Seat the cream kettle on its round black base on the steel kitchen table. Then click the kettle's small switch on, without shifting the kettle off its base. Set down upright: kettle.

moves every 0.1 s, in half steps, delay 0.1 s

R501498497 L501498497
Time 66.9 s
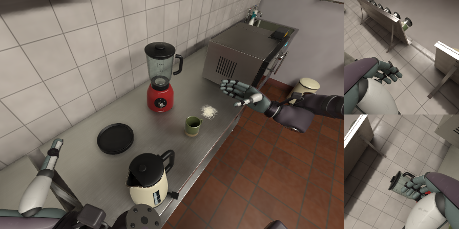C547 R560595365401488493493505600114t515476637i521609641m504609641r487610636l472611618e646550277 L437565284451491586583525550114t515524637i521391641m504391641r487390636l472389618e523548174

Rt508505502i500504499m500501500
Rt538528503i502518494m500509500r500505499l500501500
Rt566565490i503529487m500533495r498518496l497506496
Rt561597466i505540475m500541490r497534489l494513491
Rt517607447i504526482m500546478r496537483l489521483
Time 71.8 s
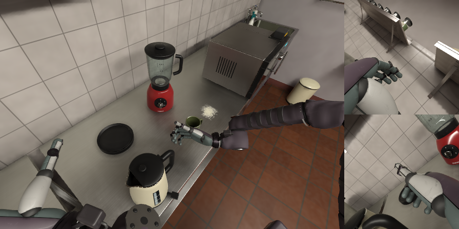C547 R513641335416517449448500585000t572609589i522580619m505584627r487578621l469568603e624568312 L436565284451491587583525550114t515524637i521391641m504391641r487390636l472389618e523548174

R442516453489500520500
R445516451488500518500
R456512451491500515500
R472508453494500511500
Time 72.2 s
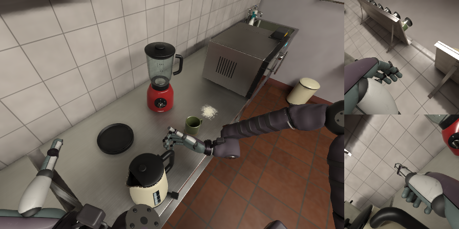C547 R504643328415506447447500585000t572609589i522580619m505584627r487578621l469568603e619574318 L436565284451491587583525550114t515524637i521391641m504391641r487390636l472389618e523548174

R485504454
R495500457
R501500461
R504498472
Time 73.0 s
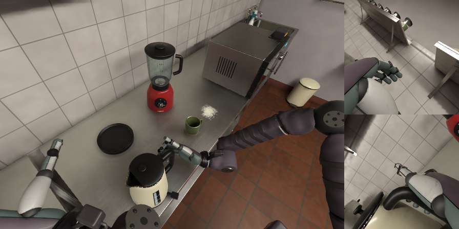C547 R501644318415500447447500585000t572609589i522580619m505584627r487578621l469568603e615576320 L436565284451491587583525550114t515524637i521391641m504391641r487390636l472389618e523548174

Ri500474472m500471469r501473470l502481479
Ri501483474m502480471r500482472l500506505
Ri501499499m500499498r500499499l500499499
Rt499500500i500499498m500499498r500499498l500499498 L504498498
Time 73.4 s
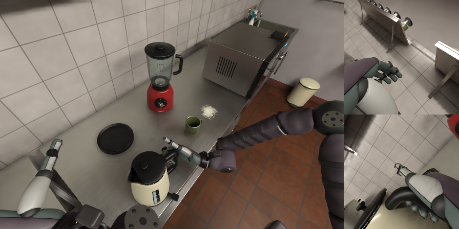C547 R500644317415500447447500585000t572609589i522549589m505549593r488545587l472547585e615577320 L436565284451491586583525550114t515524637i521391641m504391641r487390636l472389618e523548174

Ri500499498m500499497r500500498l501498497
Rt498501499i500499497m500499497r500499497l501499498
Rt496502499i500499498m500499498r500499498l500499498
Rt495503499i500499497m500499497r500499498l500498498
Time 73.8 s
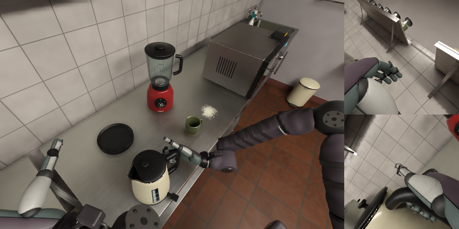C547 R501644318415500447447500585000t571609589i522547588m505547589r489544584l472548586e615576320 L436565284451491587583525550114t515524637i521391641m504391641r487390636l472389618e523548174

Rt494503499m500499497r500499498l500499498
Rt495502499i500499498r500499498l500499498
Ri500499498m500500498r500500498
Rt497501499i500499498l500499498
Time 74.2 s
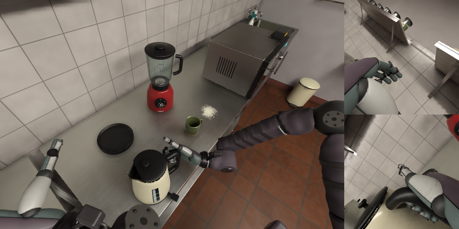C547 R501644318415500447447500585000t565612588i522547586m505546587r489543583l472546583e615576320 L436565284451491587583525550114t515524637i521391641m504391641r487390636l472389618e523548174

Rt497501499i500499497m500499497r500500498l500499498
R504498498500502500500m500499497r500500498l500499498
R506498498500508500500i500499497l500499498
R507498497498514501500t499500500i500499497m500499497r500499497
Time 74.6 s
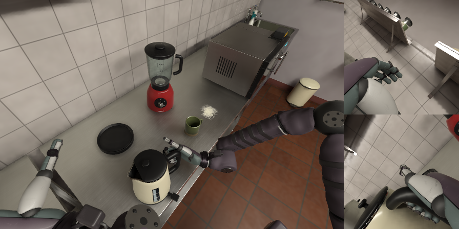C547 R501644318415500447447500585000t560614587i522546584m505545584r489543580l472545580e615576320 L436565284451491587583525550114t515524637i521391641m504391641r487390636l472389618e523548174

R510496498498520505500m500499497
R510492498497524510500i500499497l500499499
R507484501495524519500m500500497r500500498
R502476504494522526500r500500498
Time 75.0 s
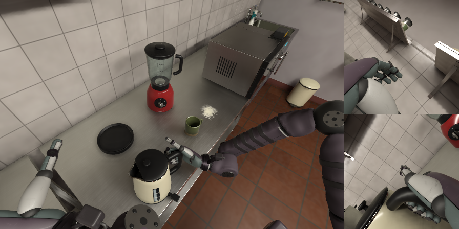C547 R501644318411498455455500589000t559614587i522545583m505544580r489542577l472544578e615577320 L436565284451491587583525550114t515524637i521391641m504391641r487390636l472389618e523548174

R500472506493520531500m500500498l500500499
R497466508494516528500i500500498m500500498r500500498
R497452508496510521500i500500498
R492434508498504516500l500500499
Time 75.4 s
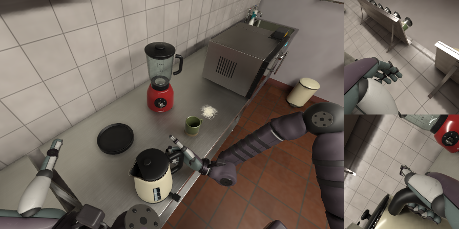C547 R501641320408484465465498594000t559614587i521543583m505544577r488542575l472543577e613582324 L436565284451491587583525550114t515524637i521391641m504391641r487390636l472389618e523548174

R486424514m500500498r500500499
R478420524i501500497
R462432544496500506500r500500499
R447448561495502504500m500500499
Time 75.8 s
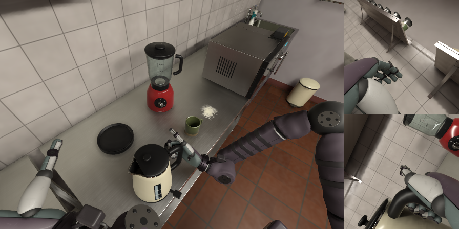C547 R499631322408479467467496594000t559614587i521542582m505544576r488542574l472543576e615578321 L436565284451491587583525550114t515524637i521391641m504391641r487390636l472389618e523548174

R434466577495504504500i500501497r500500499
R425476587e466530518
R421482593496506502500i500501497e459538521
R420484595496506502500e457542522
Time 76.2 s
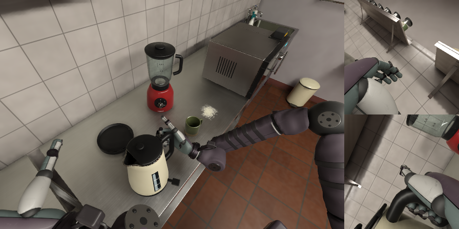C547 R490625333408478467468496594000t559614587i521541582m505543576r488542573l472543576e612579321 L436565284451491586583525550114t515524637i521391641m504391641r487390636l472389618e523548174

R420488594496506502500
R420488594
R418490594496504502500
R418492596
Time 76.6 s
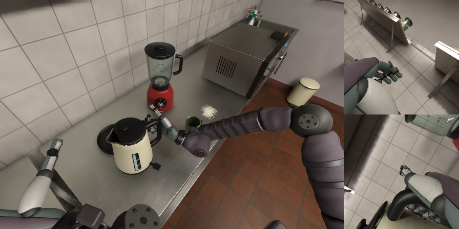C547 R476624348408478469469496595000t559614587i521541583m505543576r488542573l472543576e604586325 L436565284451491586583525550114t515524637i521391641m504391641r487390636l472389618e523548174

R418496594 L504498498
R420496594
R420498594
R423498592496502502500
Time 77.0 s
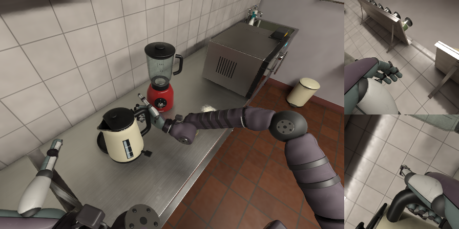C547 R463625363407478469470496595000t559614587i521540582m505543576r488542573l472543576e594595327 L436565284451491586583525550114t515524637i521391641m504391641r487390636l472389618e524548174

R430504583
R442508569496502502500
R456514551
R471514534
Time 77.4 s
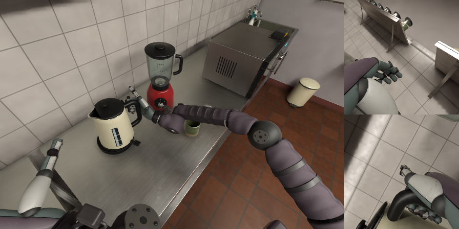C547 R452627376408478469469496595000t559614587i521541583m505543577r488542573l472543576e582608326 L436565284451491586583525550114t515524637i521391641m504391641r487390636l472389618e524548174

R484508519
hold
hold
hold
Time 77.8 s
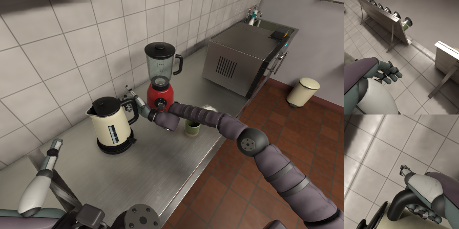C547 R448630381407478470470496595000t559614587i521541583m505543577r488542573l472543576e576615325 L436565284451491586583525550114t515524637i521391641m504391641r487390636l472389618e524548174

R504492498496500502500
hold
hold
hold
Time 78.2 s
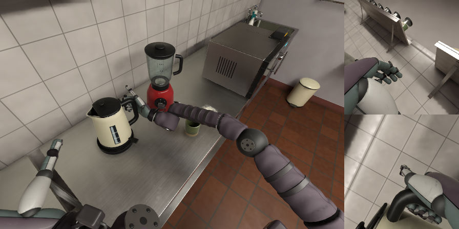C547 R448630381407478470470496595000t559614587i521540582m505543577r488542573l472543576e576615325 L436565284451491587583525550114t515524637i521391641m504391641r487390636l472389618e524548174

hold
hold
R503490497
R503488497
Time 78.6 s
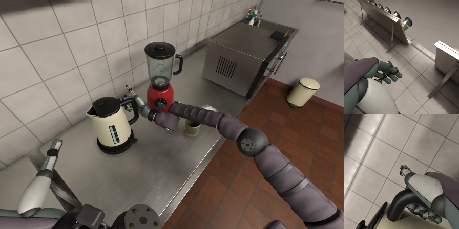C547 R448630381407478470470496595000t559614587i521540583m505543577r488542573l472543576e576615325 L436565284451491587583525550114t515524637i521391641m504391641r487390636l472389618e524548174

hold
R503488497494500502500
hold
hold
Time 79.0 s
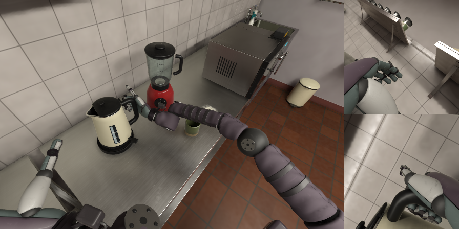C547 R448630381407478470470496595000t559614587i521540582m505543577r488542573l472543576e576615325 L436565284451491587583525550114t515524637i521391641m504391641r487390636l472389618e524548174

R504492498
hold
R499498498498500501500
R493506499502500499500
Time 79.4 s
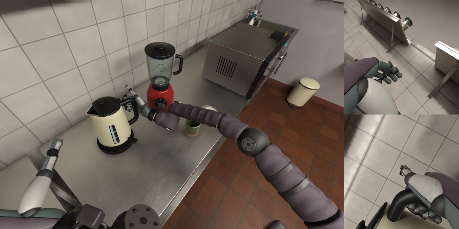C547 R448629381407478470470497595000t559614587i521540583m505543577r488542573l472543576e576614325 L436565284451491587583525550114t515524637i521391641m504391641r487390636l472389618e524548174

R488514498
R491518499502500499500
R496518500500500500500
R502516499
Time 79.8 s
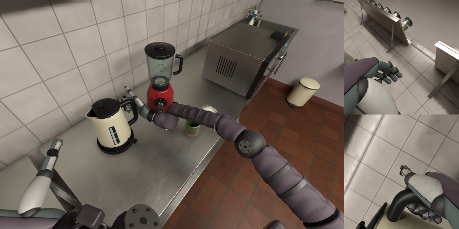C547 R446632381407480469470495595000t559614587i521540582m505543577r488542573l472543576e574617324 L436565284451491586583525550114t515524637i521391641m504391641r487390636l472389618e524548174

R504514498
R506514498
R506510498
R506502498
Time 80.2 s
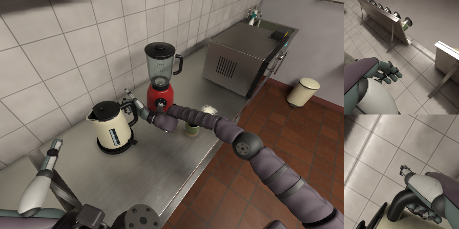C547 R446636381407481469470495595000t559614587i521540582m505543576r488542573l472543576e574620324 L436565284451491587583525550114t515524637i521391641m504391641r487390636l472389618e524548174

hold
hold
hold
R503502497499500498500t501500500i501502500m500501502r500500503l500500501
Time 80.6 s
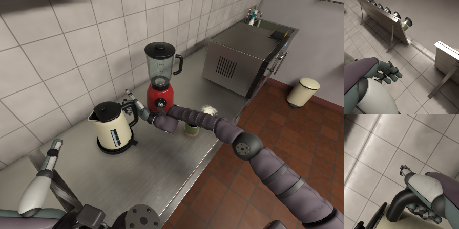C547 R446637381407480469470494595000t559614587i521540582m505543576r488542573l472543576e574621325 L436565284451491587583525550114t515524637i521391641m504391641r487390636l472389618e524548174

Rt506498501i500504508m500504517r500500514l500503507
Rt509496502i501518523m500512529r500513531l500505511
Rt510496502i501521521m500520534r500516528l499507511
Rt507497501i501521519r500515519l499506507
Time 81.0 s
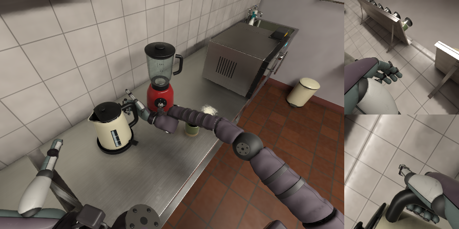C547 R447637381407480469470494595000t564612588i521544591m505546593r489543589l472546583e574621325 L436565284451491587583525550114t515524637i521391641m504391641r487390636l472389618e523548174

Rm500511510r500509509l499506507
R501500497500500500500i500503504
R501500497
R504500498500500496500i500514507m500516509r499514508l499512508
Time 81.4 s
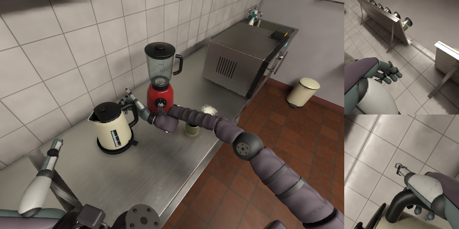C547 R447637381407481469469494595000t571609589i522565610m505564615r489560610l471554593e574620325 L436565284451491587583525550114t515524637i521391641m504391641r487390636l472389618e523548174

R512504502500500489500r499514508
R519506505499500481500i500513507m500515507r499514507l499510505
R525506509499500477500i500505503m500507504r499507504l499505503
R535506516500500474500
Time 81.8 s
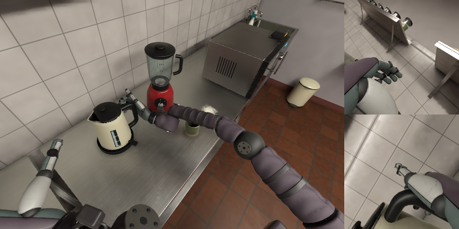C547 R447638381406485469469496595000t571609589i522578617m505580624r488574618l470565601e575618325 L436565284451491586583525550114t515524637i521391641m504391641r487390636l472389618e523548174

R545504525502500473500
R563496532507500469500
R583484533510500466500
R594472524518498465500
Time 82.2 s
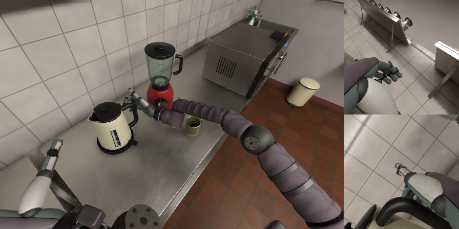C547 R453640385405499469469500595000t571609589i522580619m505584627r487577621l469568603e578609325 L436565284451491587583525550114t515524637i521391641m504391641r487390636l472389618e523548174

R594468509528496467500
R584470494537492474500
R569476483544488480500
R555480475547486487500
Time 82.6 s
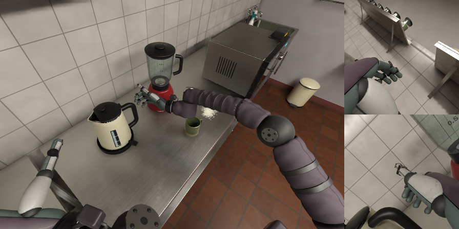C547 R467637387407519469467493594000t571609589i522580619m505584627r487577621l469568603e586594323 L436565284451491587583525550114t515524637i521391641m504391641r487390636l472389618e523548174

R546482470547484489500
R543482467548482491500
R542482465549482493500e528466489
R542482465549484493500
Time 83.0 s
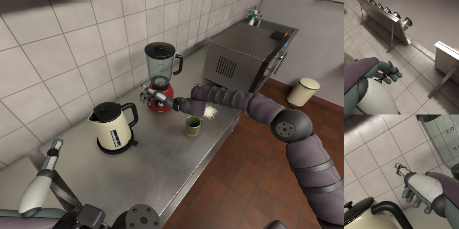C547 R475635384411534468459473587000t571609589i522580619m505584627r487577621l469568603e592587322 L436565284451491587583525550114t515524637i521391641m504391641r487390636l472389618e523548174

R541482468547484494500
R536484472541486494500
R529488477531488496500
R519492483520492496500
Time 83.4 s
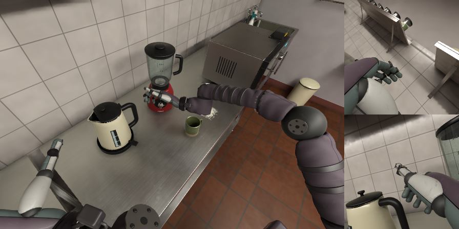C547 R481633379415545471451454574000t571609589i522580619m505584627r487577621l469568603e597582320 L436565284451491587583525550114t515524637i521391641m504391641r487390636l472389618e523548174

hold
hold
hold
hold
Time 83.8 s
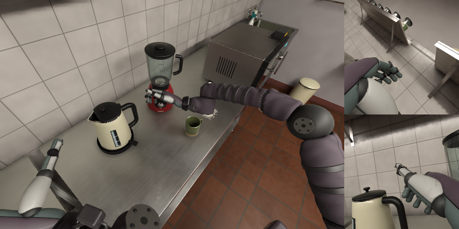C547 R484633377417549473447449568000t571609589i522580619m505584627r487577621l469568603e599580319 L436565284451491587583525550114t515524637i521391641m504391641r487390636l472389618e523548174

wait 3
R499500498
hold
hold
R502498499
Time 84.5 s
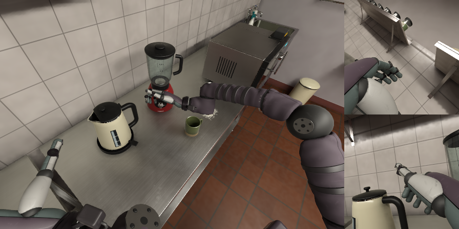C547 R484633377417549472447449568000t571609589i522580619m505584627r487577621l469568603e598580319 L436565284451491587583525550114t515524637i521391641m504391641r487390636l472389618e523548174

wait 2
Ri500503503m500501500
Rt498502499i501522510m499512507r500505503l500501500
Rt495505497i502547510m499540512r499526511l499511507
Rt493507496i504563496m499566501r497554508l495533511
Rt495506495i503548487m500565487r496569491l492553501
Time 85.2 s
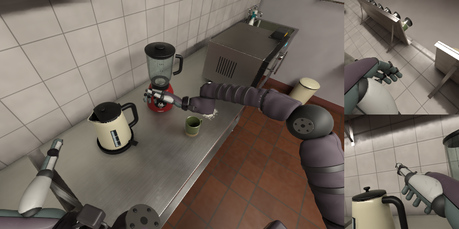C547 R484633377417549472447449568000t569611588i523604630m504600636r487586626l469571605e598580319 L436565284451491587583525550114t515524637i521391641m504391641r487390636l472389618e523548174

Rt494505497i502527484m500540482r496554480l492553486
Ri501512489m500516488l496529487
Rt498500501i499501499m500503497
Rt502490507i492473521m499473517r500492508l500498502
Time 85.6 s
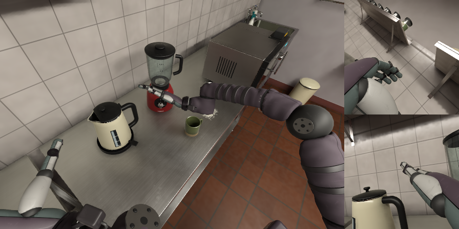C547 R484633377417549472447449568027t562618583i526655614m504665622r482658614l460631601e598580319 L436565284451491587583525550114t515524637i521391641m504391641r487390636l472389618e523548174

Rt498474514i487433534m499413520r503443527l502475515
Rt486458514i492404524m501378477r507389504l510422510
Rt469448503i497418506m503405442r508390454l516406474
Rt466454492i501455495m503459447r506435432l515433447
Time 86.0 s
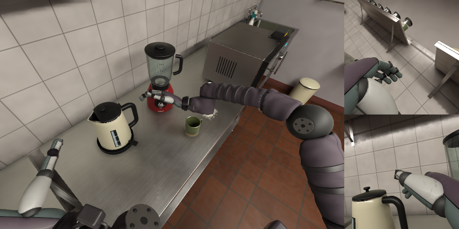C547 R484633377417549472447449568000t557594597i515591647m504576639r485597639l463598618e598580319 L436565284451491587583525550114t515524637i521391641m504391641r487390636l472389618e523548174

Rt476470492l508477454
Ri500495498
Rt496495498i500496499m500499497r500500496l501501495
R500502494504498500500i500497499l500501498
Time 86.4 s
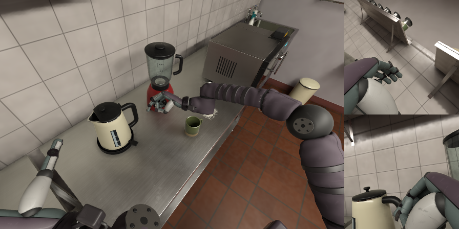C547 R484633377417549472447449568000t523548590i515546642m507535586r491532572l478531565e598580319 L436565284451491587583525550114t515524637i521391641m504391641r487390636l472389618e523548174

R495508487512498497500t499499499m500499497
R488518477521496493500m500500497
R481526465532492489500
R475534456540490486500
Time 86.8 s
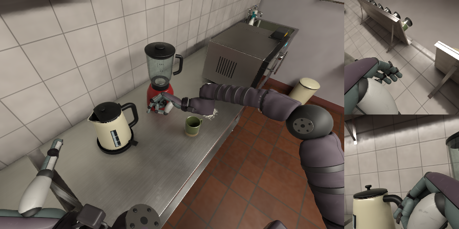C547 R483634376418551474446446565000t522547589i516542641m507534582r491532570l478532563e598580319 L436565284451491587583525550114t515524637i521391641m504391641r487390636l472389618e523548174

R471540451543490484500m500500499
R471542449545490484500
R471542449547490483500
R472542449547488483500
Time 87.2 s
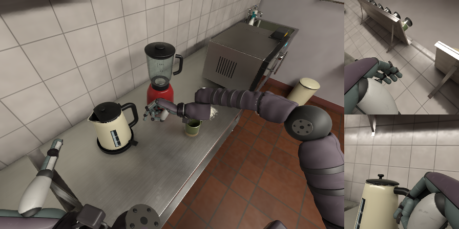C547 R479641370423562483439438549000t522547589i516542641m507535581r491532570l478532563e596580318 L436565284451491586583525550114t515524637i521391641m504391641r487390636l472389618e523548174

R471542449547488483500
R470548448547488483500
R471554449547490483500
R470564454541490485500
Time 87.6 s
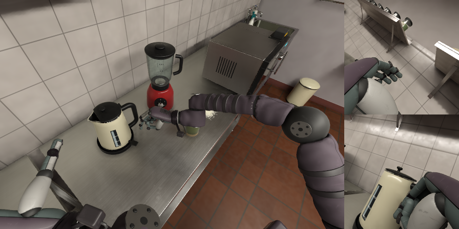C547 R474649363430572495430434528000t522547589i516542641m507535580r491532570l478532563e592579316 L436565284451491586583525550114t515524637i521391641m504391641r487390636l472389618e523548174

R475574465534492488500
R478576479522494491500
R485570489
R487564499
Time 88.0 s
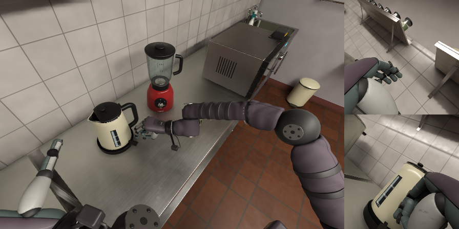C547 R470660357436576507425435512000t522547589i516542641m507535580r491532570l478532563e588582316 L436565284451491586583525550114t515524637i521391641m504391641r487390636l472389618e523548174

R484562502
R481554506
R484540504
R494510502
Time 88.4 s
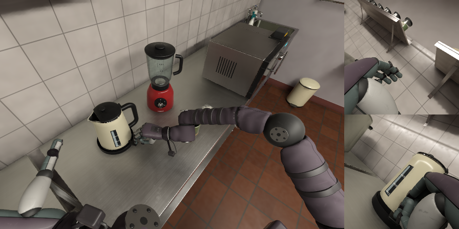C547 R467670357437577508424436510000t522547589i516542641m507535580r491532570l478532563e584589319 L436565284451491587583525550114t515524637i521391641m504391641r487390636l472389618e523548174

R505476496
R515450494
R518422491e520444475
R527406487e528432469
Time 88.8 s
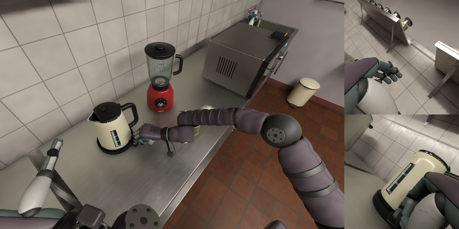C547 R467669358437577508424436510000t522547589i516542641m507535580r491532570l478532563e584589319 L436565284451491587583525550114t515524637i521391641m504391641r487390636l472389618e523548174

R539396484e540422462
R555394477
R576392469
R590400461
